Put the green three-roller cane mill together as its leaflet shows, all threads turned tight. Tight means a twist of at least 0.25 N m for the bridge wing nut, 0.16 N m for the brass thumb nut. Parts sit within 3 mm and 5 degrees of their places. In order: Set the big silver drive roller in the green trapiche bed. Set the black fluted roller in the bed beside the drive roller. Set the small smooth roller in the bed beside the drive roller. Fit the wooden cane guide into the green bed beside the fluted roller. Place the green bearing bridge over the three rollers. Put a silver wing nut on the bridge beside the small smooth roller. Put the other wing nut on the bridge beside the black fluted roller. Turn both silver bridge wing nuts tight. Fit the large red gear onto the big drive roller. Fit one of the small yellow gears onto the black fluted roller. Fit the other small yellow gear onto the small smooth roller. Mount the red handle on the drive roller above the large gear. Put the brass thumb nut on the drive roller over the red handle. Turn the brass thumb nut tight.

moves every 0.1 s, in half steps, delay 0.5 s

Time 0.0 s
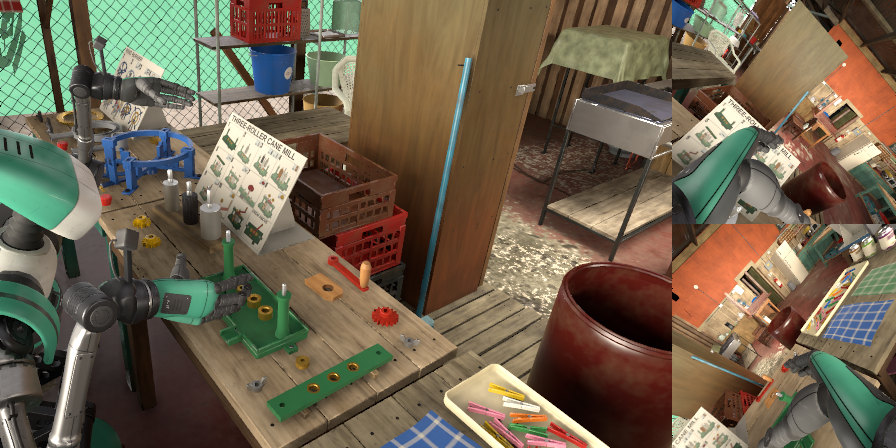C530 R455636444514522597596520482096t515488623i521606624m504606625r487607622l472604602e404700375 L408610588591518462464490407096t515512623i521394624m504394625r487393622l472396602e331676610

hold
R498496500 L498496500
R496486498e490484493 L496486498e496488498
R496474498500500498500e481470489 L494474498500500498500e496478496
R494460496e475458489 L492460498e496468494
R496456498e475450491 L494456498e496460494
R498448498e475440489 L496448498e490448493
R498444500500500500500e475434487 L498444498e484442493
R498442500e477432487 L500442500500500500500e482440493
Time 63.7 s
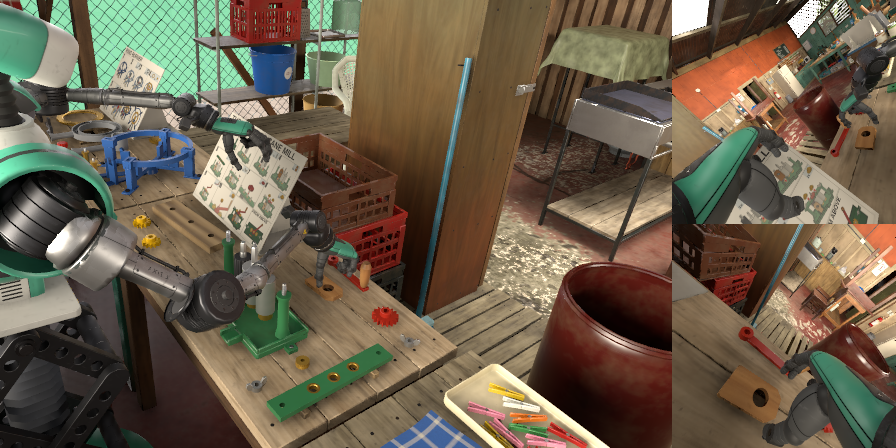C530 R511698534500600500576500565073t515502624i524591626m506591625r490540566l478539559e454652442 L454649587541591498409541505066t515493625i524413626m506413625r490460566l478461560e328612586

R496534502 L500500500
R498524500
R500512500
hold
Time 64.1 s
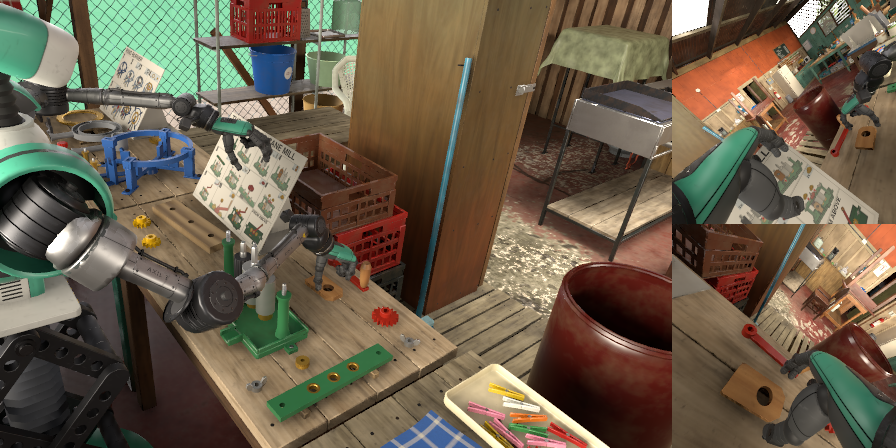C530 R510704534500600500576500565074t515502624i524591626m506591625r490540566l478539559e453653443 L454649587541591498409541504066t515493625i524413626m506413625r490460566l478461560e328612586

hold
hold
hold
Rt500505500i500496500m500495500
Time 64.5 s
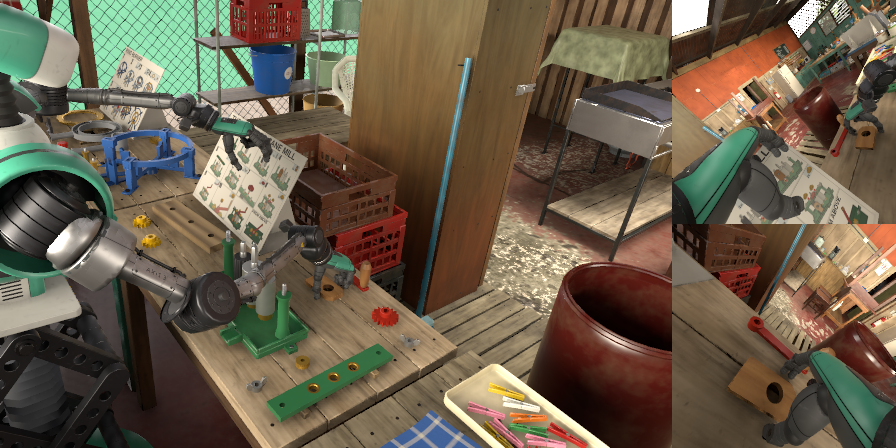C530 R510708535500600500576500565073t515502624i524591626m506591625r490540566l478539559e452654443 L454650587541591498409541504066t515493625i524413626m506413625r490460566l478461560e328612586

hold
Rt500505500i500496500
Rt500505500i500496500m500495500
Rt500505500i500496500m500495500
Rt500505500i500496500m500495500
Rt500504500i500495500m500495500
Rt500504500i500495500m500495500
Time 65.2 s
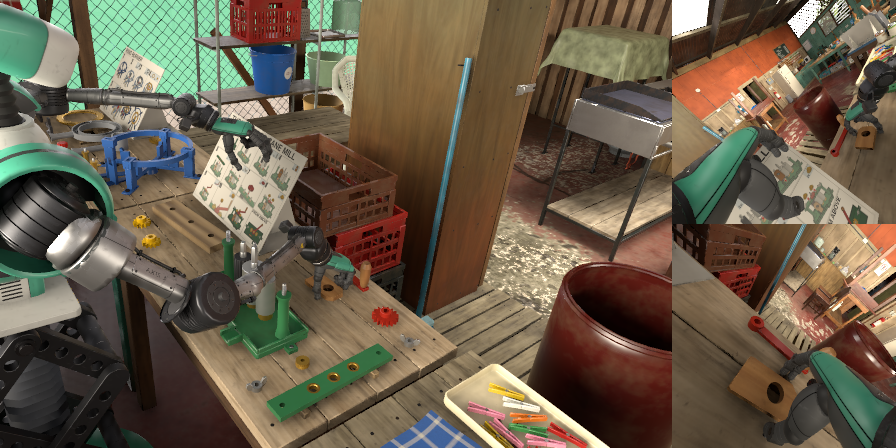C530 R510708535500600500576500565066t515506624i524587626m506587625r490540566l478539559e452654443 L454650587541591498409541504066t515493625i524413626m506413625r490460566l478461560e328612586

Rt500499500i500495500m500499500
Ri500495500m500501500
Rt499500500i500500499m501500500
Rt501519498i499493499m500491498r500500499
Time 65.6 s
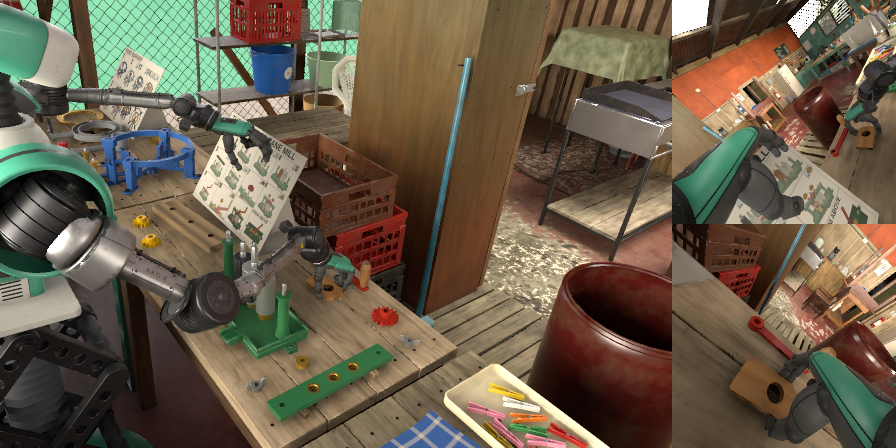C530 R510708535500600500576500565056t515512624i524584626m506582625r490540566l478539559e452654443 L454650587541591498409541504066t515493625i524413626m506413625r490460566l478461560e328612586

Rt502537492i498485498m500482496r500500497l500500497
Rt504547484i498477496m499477493l501500497
Rr500500497
Rt504546483i498474494m499475492r500500497l501501498
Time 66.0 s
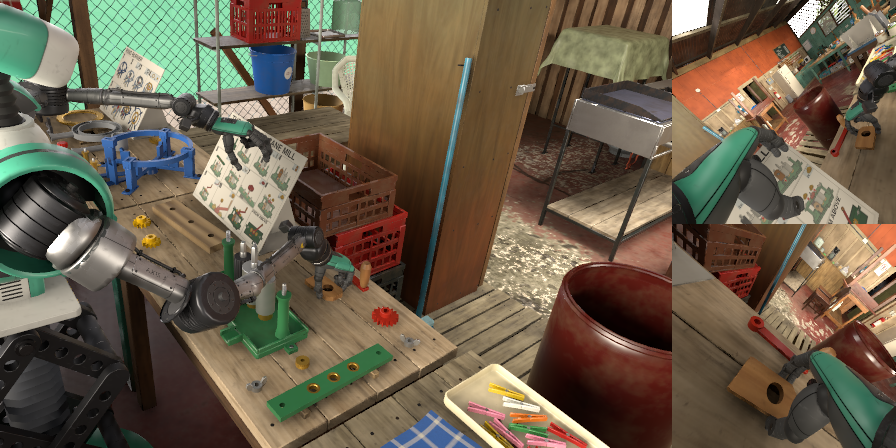C530 R510708535500600500576500565055t515511624i524580626m506581625r490540566l478539559e452654443 L454650587541591498409541504066t515493625i524413626m506413625r490460566l478461560e328612586

R500488500t504545484l501500498
R500470500500498500500r500500497l500500498
R496442502504492494500r500500497l500500498
R492416504511482483500e518496461
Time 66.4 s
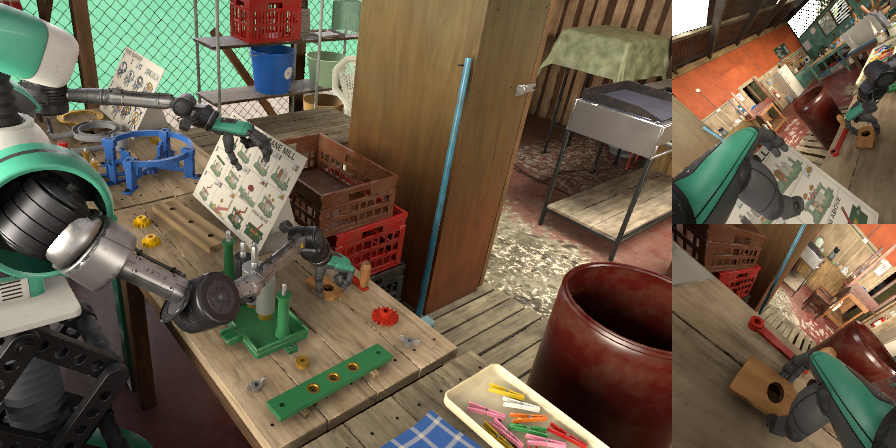C530 R510708535500600500576500565049t515515624i523580625m506580625r490540563l479540556e452654443 L454650587541591498409541504066t515493625i524413626m506413625r490460566l478461560e328612586

R485400511517472475500r500501497l500501498e519496449
R479394515520466467500e517496447
R475394522522460461500
R473394526519458457500t504546483r499501499l500501499
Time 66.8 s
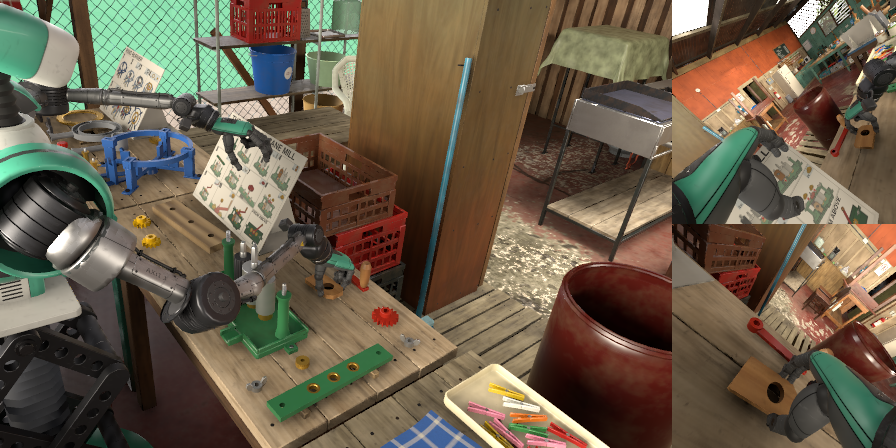C530 R510704535501600500575499566049t515515625i523579625m506579625r490540560l479540554e453653442 L454650587541591498409541504066t515493625i524413626m506413625r490460566l478461560e328612586

R472394528517460455500
R470396528513462453500
R470396530511464453500r500501499
R472396530509468453500
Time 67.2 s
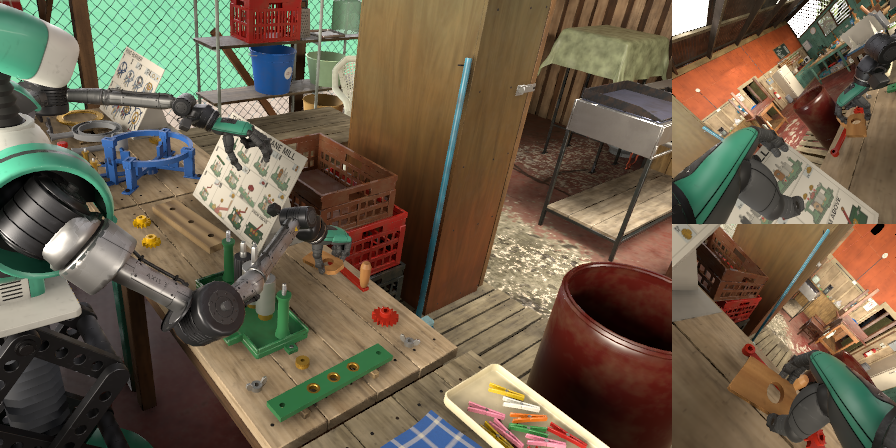C530 R507684538520597514558477578049t515515625i523579625m506579625r490541557l479541552e456653431 L454650587541591498409541505066t515493625i524413626m506413625r490460566l478461560e328613586

R476400528508474459500
R477408525504480468500
R483424519503486476500
R491446513501492486500
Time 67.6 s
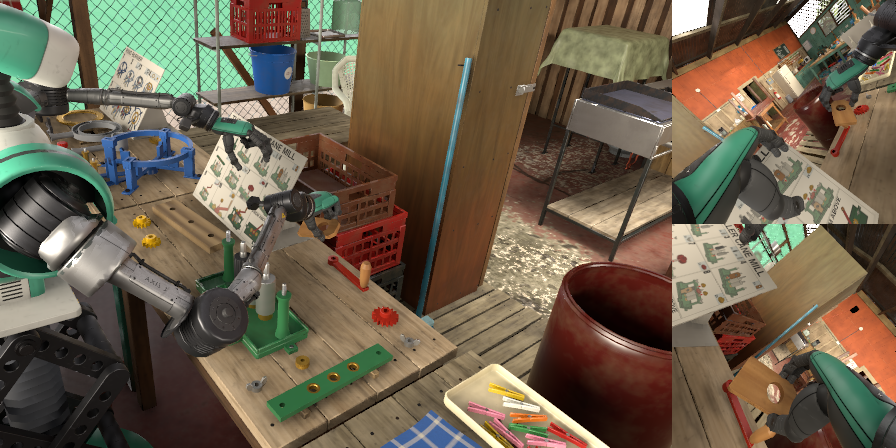C530 R501659545547581534518453587049t515515625i523579625m506579625r490542557l478542551e459649426 L454650587541591498409541504066t515493625i524413626m506413625r490460566l478461560e328612586

R494468506502496494500
hold
hold
hold
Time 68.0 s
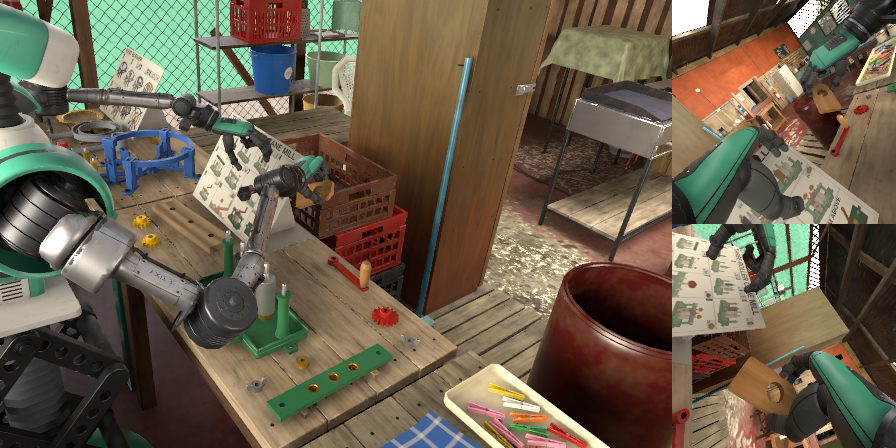C530 R498641550559568544494449586049t515515625i523579625m506579625r490542556l478542551e463643428 L454650587541591498409541504066t515493625i524413626m506413625r490460566l478461560e328612586

hold
B495496500
B485489500
B474482500
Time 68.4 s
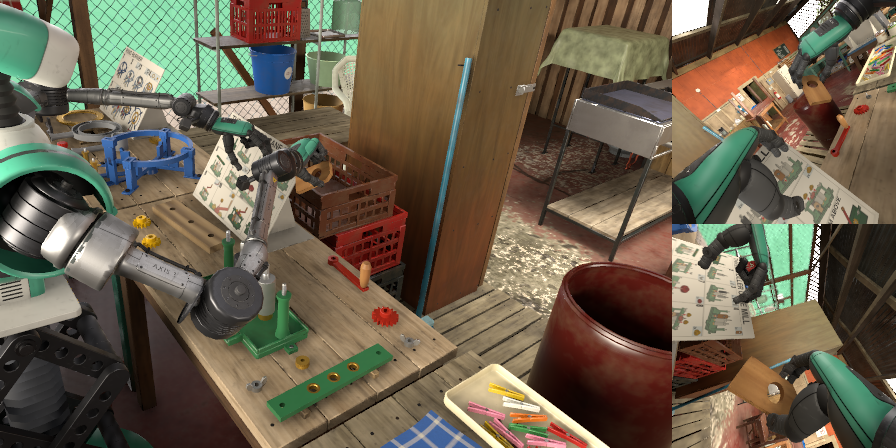C530 R497635552561565546489449586049t515515625i523579625m506579625r490542556l478542551e464642429 L454650587541591498409541504066t515493625i524413626m506413625r490460566l478461560e328612586

B466476499
B460472499
B457470499
B457470499
B461472499
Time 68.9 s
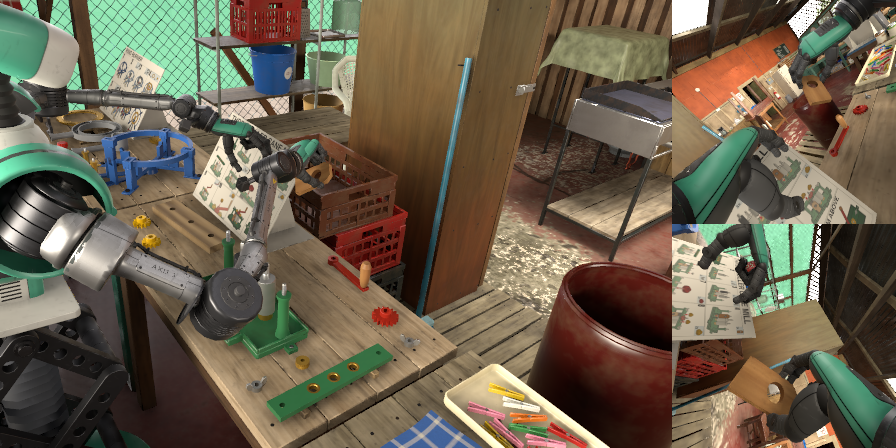C530 R496637549560565545490450586049t515515625i523579625m506579625r490542556l478542551e462642422 L453651585541591497409541504066t515493625i524413626m506413625r490460566l478461560e326613579

B468477499
B477484499
R502502506 B487491500
hold
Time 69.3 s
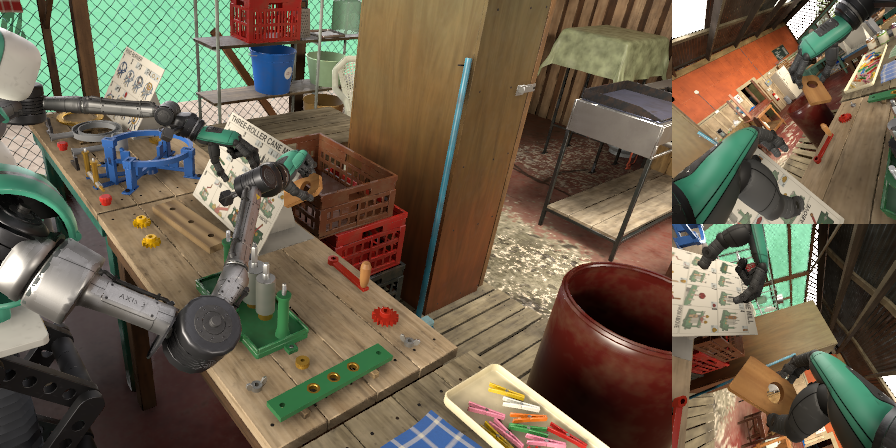C530 R489635527561565546490449585049t515515625i523579625m506579625r490542556l478542551e455642402 L447649563541591498409541505066t515493625i524413626m506413625r490460566l478461560e320612559

hold
hold
hold
L498496494
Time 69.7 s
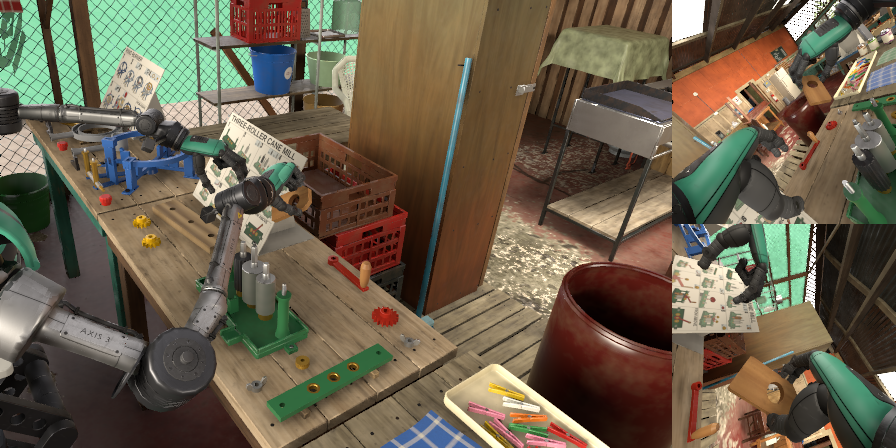C530 R485635512561565546490449585049t515515625i523579625m506579625r490542556l478542551e451642390 L443649548541591498409541505066t515493625i524413626m506413625r490460566l478461560e317612548

hold
hold
hold
R479498491500496492500
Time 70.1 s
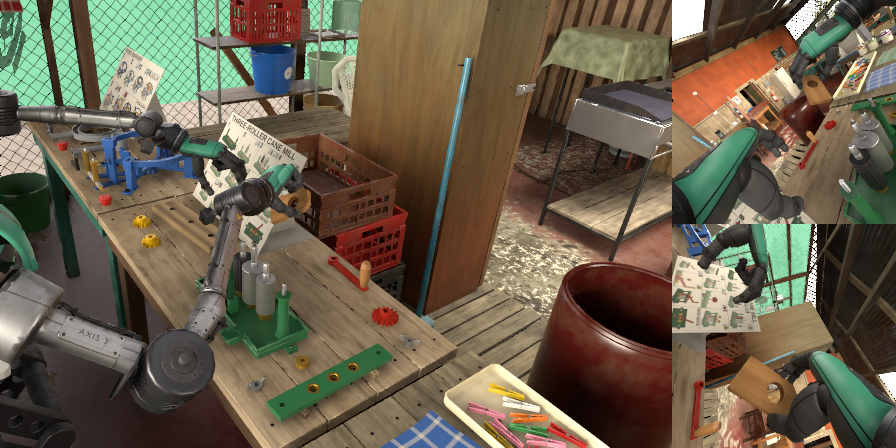C530 R485636513561565546490449586049t515515625i523579625m506579625r490542556l478542551e451642390 L443650549541591498409541505066t515493625i524413626m506413625r490460566l478461560e316613548

R455498479501490480500
R428508466502486464500
R412520463501482452500
R402536466499480444500
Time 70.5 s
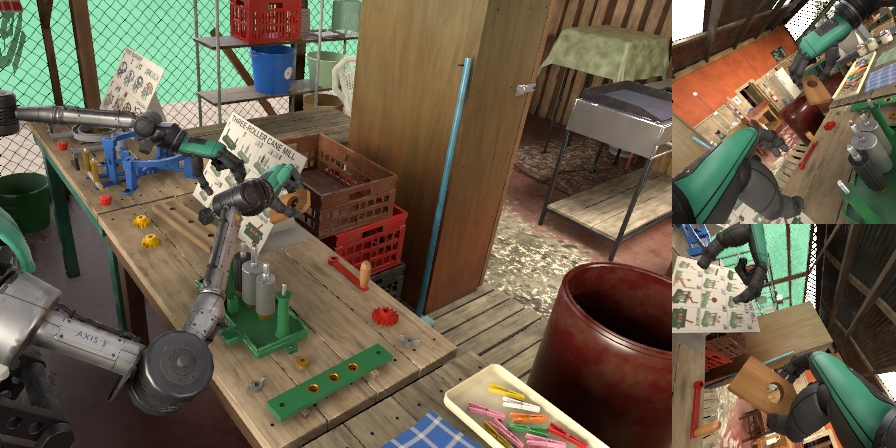C530 R485635512561565546490449586049t515515625i523579625m506579625r490542556l478542551e451642390 L443650549541591498409541505066t515493625i524413626m506413625r490460566l478461560e316612548

R400550472496482438500
R401566480496484436500
R405574488496488434500
R413582493496492434500
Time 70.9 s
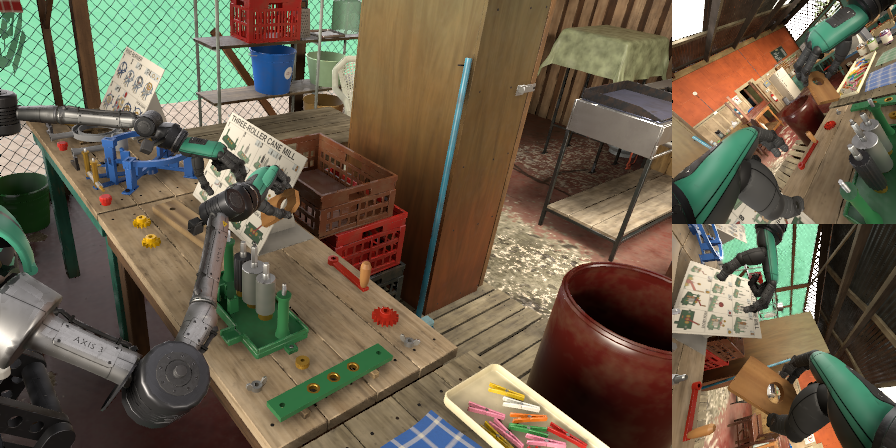C530 R472637507570550552471454584049t515515625i523579625m506579625r490542556l478542551e449646381 L443650549541591498409541505066t515493625i524413626m506413625r490460566l478461560e316613548

R422586501496496436500
R444584507497498442500
R469578514497500454500
R499574518498500472500e427540512
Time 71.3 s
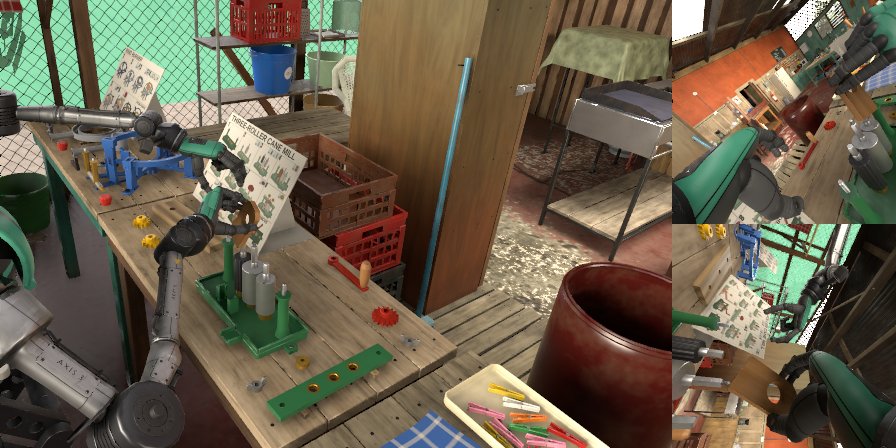C530 R453648503579518559446475580049t515515625i523579625m506579625r490542556l478542551e438657373 L443650549541591498409541505066t515493625i524413626m506413625r490460566l478461560e316613548

R517572519e431532520
R521558515
R513542509
R506520504
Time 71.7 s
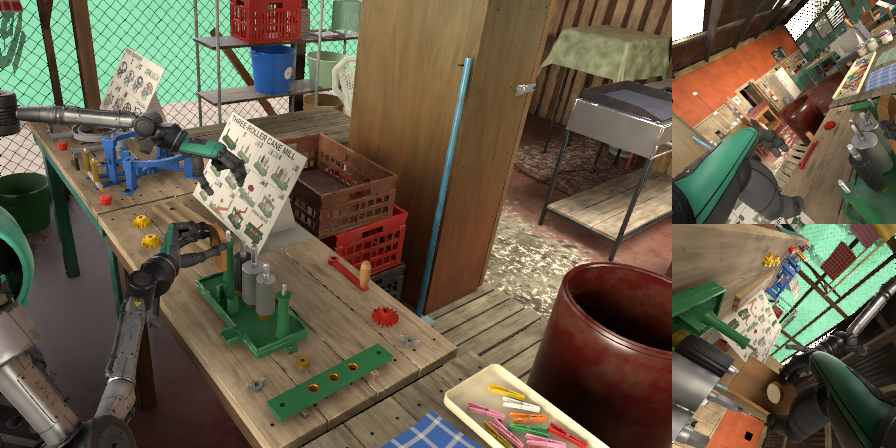C530 R441663505580487559440501580049t515515625i523579625m506579625r490542556l478542551e421669373 L443650549541591498409541505066t515493625i524413626m506413625r490460566l478461560e316612548

R504506502
hold
hold
hold
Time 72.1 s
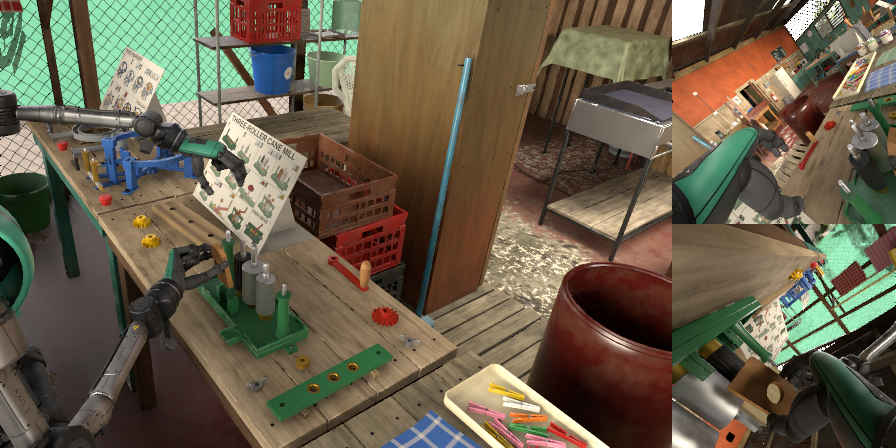C530 R445674508579484559441504580049t515515625i523579625m506579625r490542556l478542551e411674377 L443650549541591498409541505066t515493625i524413626m506413625r490460566l478461560e316612548

hold
R502506498
R502512496502500502500e512496497
R502514496504500500500e514496499
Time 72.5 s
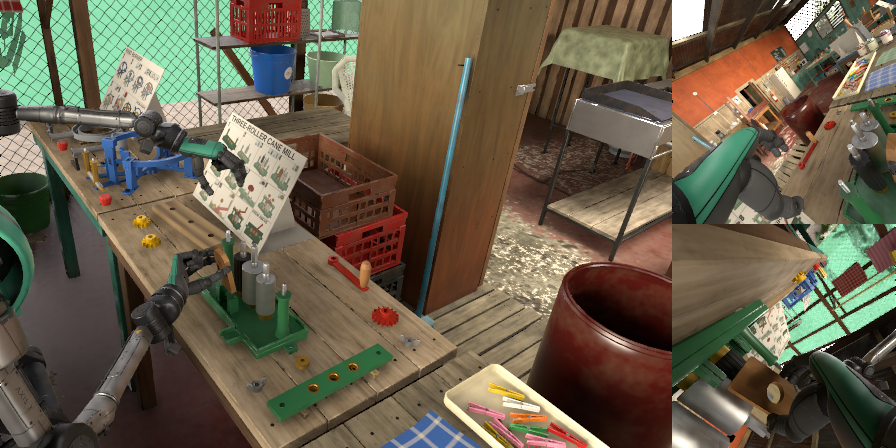C530 R445676508579484559441504580049t515515625i523579625m506579625r490542556l478542551e412673377 L443650549541591498409541505066t515493625i524413626m506413625r490460566l478461560e316612548

R500510498e510496499
R498504498e504498500
R496502496e500500496
R492502492e502498492
R492502492500496500500e507496490
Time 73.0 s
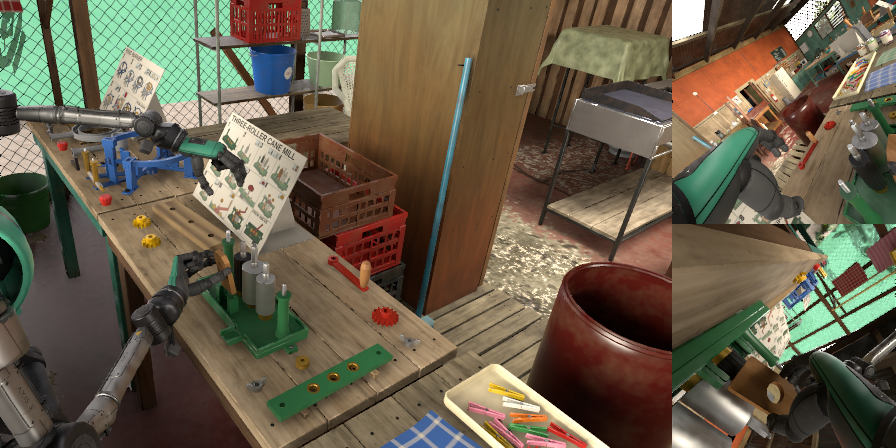C530 R445678508579484559441503580049t515515625i523579625m506579625r490542556l478542551e414673377 L443650549541591498409541505066t515493625i524413626m506413625r490460566l478461560e316613548

R492500496500494502500e512494493
Re514494497
R496498500502500502500
R496500498504506504500
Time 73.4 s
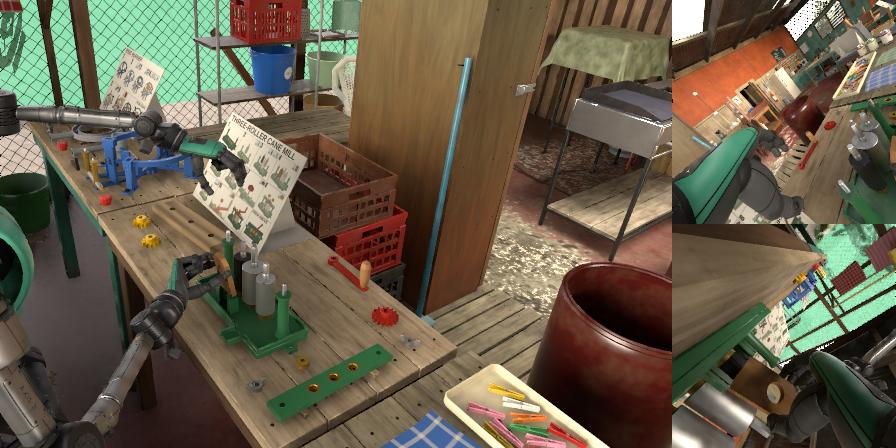C530 R445679507579483559441503580049t515515625i523579625m506579625r490542556l478542551e415672376 L443650549541591498409541505066t515493625i524413626m506413625r490460566l478461560e316613548

R496500498504510506500
R498500500500508506500
R504500496498498506500
R508500494496488504500
